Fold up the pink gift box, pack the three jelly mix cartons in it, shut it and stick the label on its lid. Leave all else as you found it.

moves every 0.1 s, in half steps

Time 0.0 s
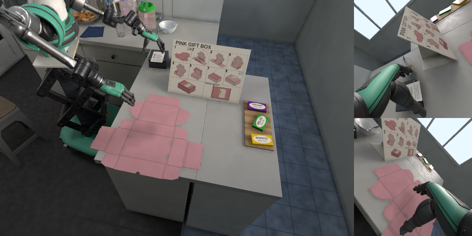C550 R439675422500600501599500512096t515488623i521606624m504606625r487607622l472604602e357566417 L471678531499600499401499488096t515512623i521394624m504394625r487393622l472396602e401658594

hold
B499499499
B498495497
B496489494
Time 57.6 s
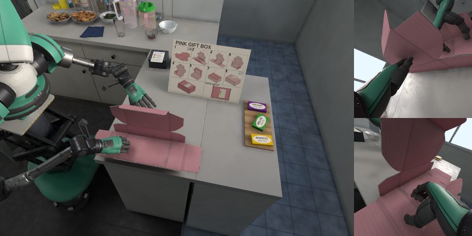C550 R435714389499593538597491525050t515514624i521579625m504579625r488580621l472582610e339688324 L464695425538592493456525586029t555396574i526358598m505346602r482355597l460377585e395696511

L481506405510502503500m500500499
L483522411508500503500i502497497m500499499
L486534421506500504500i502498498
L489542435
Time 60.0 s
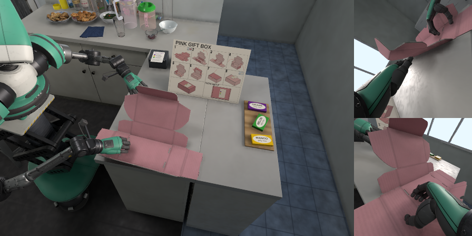C550 R435714388499593538597492524052t513512624i521579625m504579625r488580622l472582610e339688324 L455703460542590490452532582028t556396574i526359600m505346602r482355597l460377585e371696543

R498446502e512476495 L433516569500488504500
R500424502t503502501r500500499 L443498570499488508500e422456558
R498422502t504505501 L457478573497486512500e437470537
R500424502t504505501 L474458578497482516500e455488519
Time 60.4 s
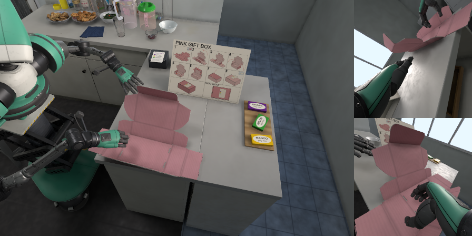C550 R435700389498592538597492525053t513511624i521579625m504579625r488580622l472582610e342683323 L443703475539592492443531576028t555396574i526359600m505346602r482355597l460377585e354688555

R500426500 L486442581495480518500e473496508
R500426500 L490434581494480521500
R500438500 L492432583494480521500
R500468502 L492432583494480521500
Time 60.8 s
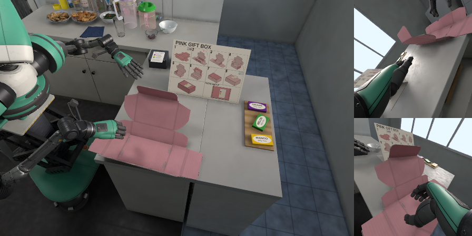C550 R435685389497593538597493525050t514514625i521579625m504579625r488580622l472582610e347678324 L440690492528596492430526566028t555396574i526359600m505346602r482355597l460377585e350688556

L492432583494480521500
L492432583494480523500
L493444569495482518500
L497470536
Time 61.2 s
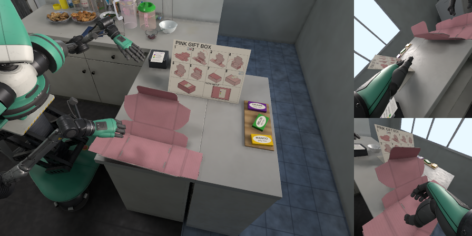C550 R435684389497592538597493525050t514514625i521579625m504579625r488580622l472582610e347678324 L438676508516598490418519555028t555396574i526359600m505346602r482355597l460377585e352684558

hold
hold
hold
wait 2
L498500502
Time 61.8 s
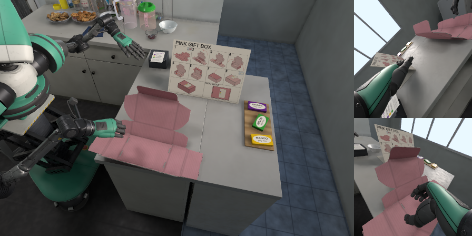C550 R435684389497592538597493525050t514514625i521579625m504579625r488580622l472582610e347678324 L437675509515598490418517554028t555396574i526359600m505346602r482355597l460377585e352683558

hold
L498500502
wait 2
Li500498497
Lt506504502i500501501m500502502r500500501
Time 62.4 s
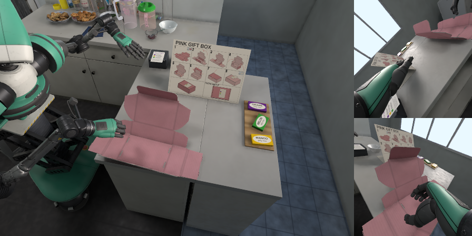C550 R435684389497592538597493525050t514514625i521579625m504579625r488580622l472582610e347678324 L437675510515598491418517554028t555396574i526359600m505346602r482355597l460377585e352684558

Lt522526516i498512511m500510509r501505506l501501502
Lt518556535i496525519m499521516r502513512l503504505
Lt490582546i496527518m499534518r504529520l507510511
Lt444591535m499530514r504528517l509512512
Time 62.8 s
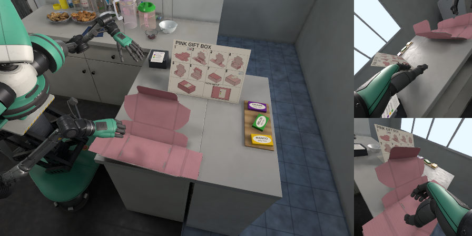C550 R435684389497592538597493525050t514514625i521579625m504579625r488580622l472582610e347678324 L437675510515598491418517554055t574446607i523384619m504368618r484369610l463381590e352684558

Lt442565516i499511505m500520507r503517509l508513511
Lt465532502m500514503r502512505l505509507
Lt489513497i499503501l503506504
R500498502 L500498500t494505498
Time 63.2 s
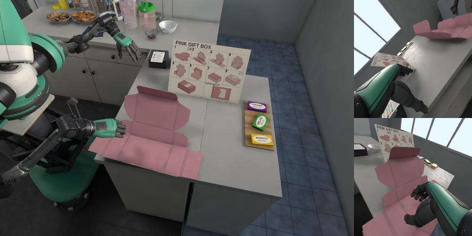C550 R435684389497592538597493525050t514514625i521579625m504579625r488580622l472582610e347678324 L437675510515598491418517554096t520509624i521394624m504393625r488391621l471395601e352684558

R498486502500500498500e501500508 L498486500m500501500e506496496
R498468500e499492516 L498468500e507488491
R496452500e500480524 L496452500500500498500t499501500l500501501e507472489
R496450500e500474526 L496450500l499500500e503464492
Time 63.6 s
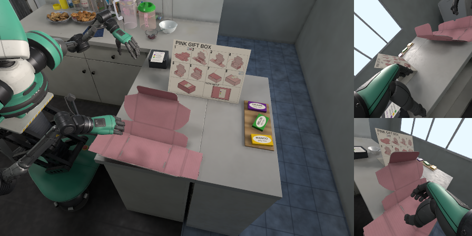C550 R435677389498592538597492525050t514514625i521579625m504579625r488580622l472582610e348676327 L437669510515598490418518554096t515512623i521396625m504394625r488393622l472396602e354680557

R500458500e498474524 L500456500e503464492
R502474500e496476522 L504470500e499470490
R504492500500500502500e497492520 L504490498500500502500l500498499e499486490
Re501506514 Le502500494
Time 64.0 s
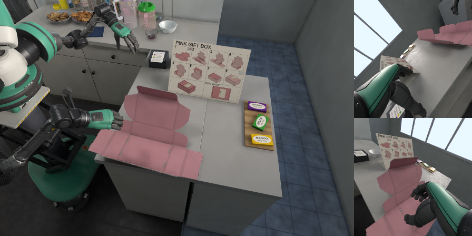C550 R435671389498592538597492525050t514514625i521579625m504579625r488580622l472582610e347671332 L437662510515598490418518554096t515512623i521396625m504394625r488393622l472398604e354674555

L502504500
hold
hold
R497506488495492488500t501501500i500499500m500499500r500499500l500501500 Lt500494501i500501500m500501500r500501500l500501500
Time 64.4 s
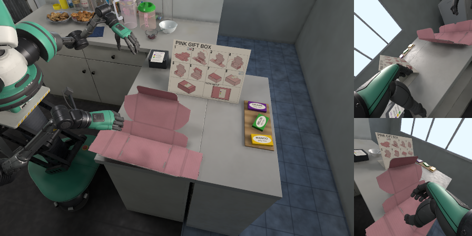C550 R435671389497592538597493525050t514514625i521579625m504579625r488580622l472582610e348672332 L438663510514599490417517554096t515512623i521396625m504394625r488393622l472396602e354675554

R496516478490482477500t501505500i500495500m500495500r500495500l500495500 Lt500489501i500506500m500507500r500507500l500505503
R496520472488480475500l500491500 Lt500485501i500511500m500512500r500512500l500508504
R498520472488480475500t500505500i500495500m500495500r500495500 Lt500487500m500512500r500511500
R498522472488478473500t500504500i500495500m500495500r500495500l500497499 Lt500487500i500510499m500512500r500511500l501507503
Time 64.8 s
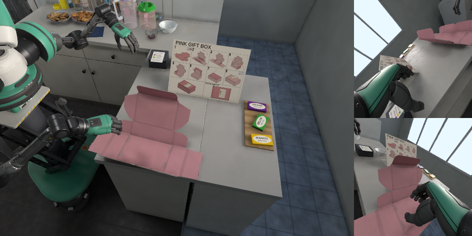C550 R435676383509595531590478539040t515519625i521574626m504574625r488575622l472574610e341675330 L437663510514598490418517554076t515497624i521407625m504405625r488404622l472403606e354675554

R498520472488478473500t500504500l500499500 Lt500487500i500512500m500512500r500511500l501506503
R498520472488480475500t500503499m500499499r500497500 Lt500486500i500513500m500512500r500511500l500511502
R498520472488480475500t500510498i500495499m500497499l500499500 Lt500487500i500513500m500512500r499512500l500514502
R498522472488480475500t500501500i500499500m500499500 Lt500490500i500512500m500512500r499512500l500511500
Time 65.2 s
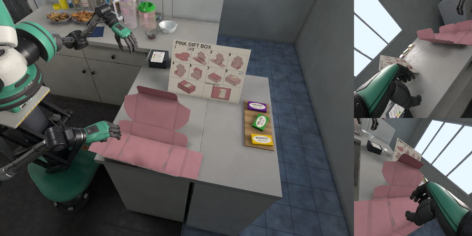C550 R435680377524594525576466555031t515524624i521570625m504571625r488571622l472573610e334677327 L437663510514598490418517554046t515481624i521422625m504419625r488418622l472416609e354675554

R498522470488480475500m500500501 Lt500499500i500505500m500511500r500512500l500511500
R498522470490480475500 Lt500499500i500505500m500505500r500505500l500504500
R498522470490480473500i500501500 Lt500502500i501500500m500499500r500505500l500505500
R498522472488478473500 Lt500495499i500503500m500499500l500503500
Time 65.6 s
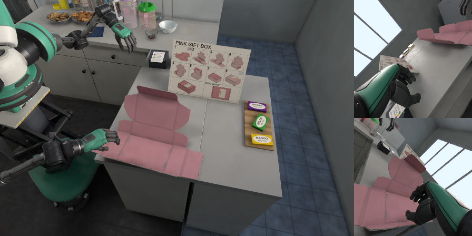C550 R436685371538590523560457568031t515524624i521570625m504570626r488571622l472573609e328680327 L437663510514598490418517554035t515478624i521429625m504428625r487428622l472425609e354675554

R498522472486478475500 Lt500499500i500501500m500503500l500501500
R498522472488480475500 Lt500498500m500501500l500502500
R498524470488480475500 Lt500491498i500505499m500503499l500501500
R498524470488478475500 Lt500499500i500501500m500501500
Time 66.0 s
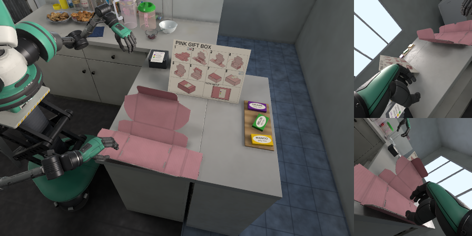C550 R436690364552583522539454580032t515523624i521570625m504570626r488571622l472573609e324683328 L437663510514598490418517554029t515475624i521431625m504429625r487430622l472428609e354675554

R498520474488480475500 Lt500494499i500504500m500503500
R499512484493488484500 Lt500504501i500497500m500500501
Li500498500
hold
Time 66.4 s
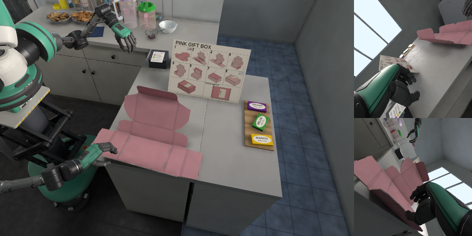C550 R436692361559577523526455585032t515523624i521570625m504570626r488571622l472573609e323686329 L437663510514598490418517554027t515474624i521432625m504431626r487430622l472428609e354675554

hold
R504522500
R510542501t500503500i500497500m500497500r500497500l500497500
R510542503t500505500i500495500m500494500r500495500l500495500
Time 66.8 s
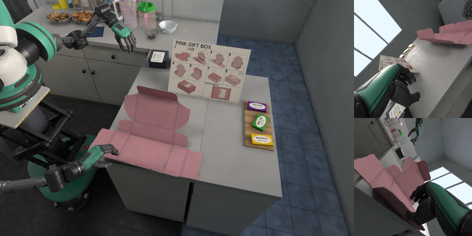C550 R437697361559578523526455585031t515524624i521569625m504570626r488570622l472572609e324687331 L437663510515598490418517554029t515475624i521431625m504430626r487430622l472428609e354675554

R510528503t500505500i500495500r500495500l500495500
R508518503t500504499i500498499m500499499
R508512503t501511497i500494498m500497498r500498500
R508510501t500501500i500499500m500499500
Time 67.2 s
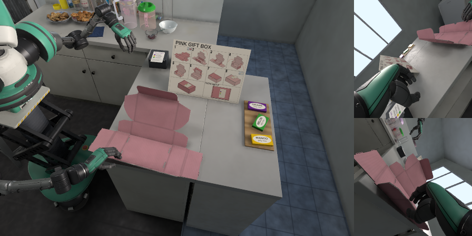C550 R439702362559578523526455585018t516531623i521564624m504565625r488565622l472567609e325689332 L437663510514598490418517554029t515475624i521431625m504430626r487430622l472428609e354675554

R508510503t500505499i500497500m500497500
Rt500508498i500496500m500497500
Rt499497501i500501501m500501500
Ri500503501
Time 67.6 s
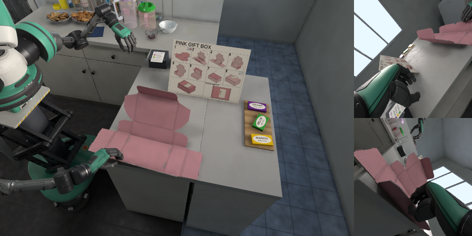C550 R440703362559578523526455585009t516537622i521560625m504562625r488565622l472567609e326689333 L437663510514598490418517554029t515475624i521431625m504430626r487430622l472428609e354675554

Rt499497502i500498501m500496501r500495500l500495500
Rt500502501i500495500m500496501
Rt500504500i500494500m500495500r500495500l500495500
R500500500t500505500i500494500m500494500r500495500l500495500
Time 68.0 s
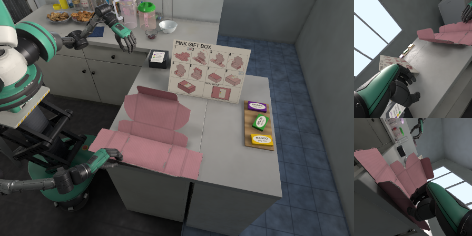C550 R440703362559578523526455585009t515534624i521558626m504560626r488560622l472562609e326689333 L437663510514598490418517554029t515475624i521431625m504430626r487430622l472428609e354675554

Rt500505500i500494500m500494500r500495500l500495500
Ri500493500m500494500r500495500l501495500
Rt500505500m500495499r500495500l501495500
Rt501506498i500495498m500498499r500492500l500492500
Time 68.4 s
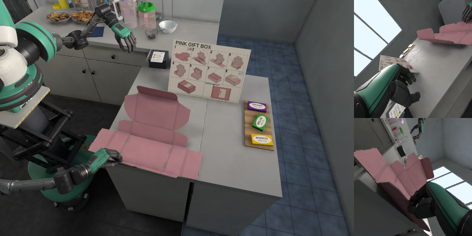C550 R440703362559578523526455585001t515537625i521553626m504553626r488554622l473556609e326689333 L437663510514598490418517554029t515475624i521431625m504430626r487430622l472428609e354675554

Rt502519492i499490495m500496497
Rt504529485i498485492m500494496
Rt504531484i498483492m501492496
Rt504529485i499481491
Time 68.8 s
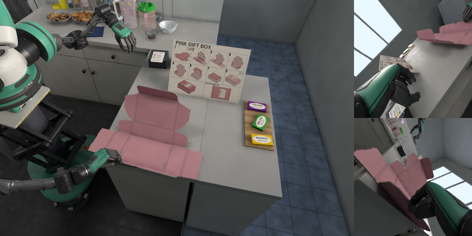C550 R440703362559577523526455585000t515541623i519553625m504553625r488548622l472550609e326689333 L437663510514598490418517554029t515475624i521431625m504430626r487430622l472428609e354675554

Rt504528486m501490495
hold
R503500516500498504500
R512498547501492512500
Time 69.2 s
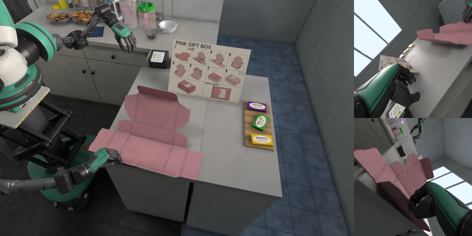C550 R440703363558578524526455585000t516541623i522553626m504553625r488547622l472550609e327689333 L437663510514598490418517554029t515475624i521431625m504430626r487430622l472428609e354675554

R517500571503488518500e545490511
R520500579503488520500
R520500577503488520500 L500500500
R520500577503488520500t501529485m500493496r499503502
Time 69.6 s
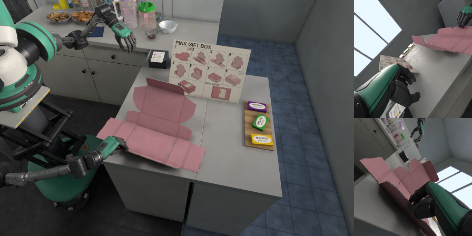C550 R444703379545584530524456587000t517540624i522553626m504552624r488545620l472550609e338687337 L437663510514598491418517554029t515475624i521431625m504430626r487430622l472428609e354675554

R518500577503488520500
R518500579503488520500
R518500579503488520500t500530485i497480491m501494497r499506504
R520500577503488520500
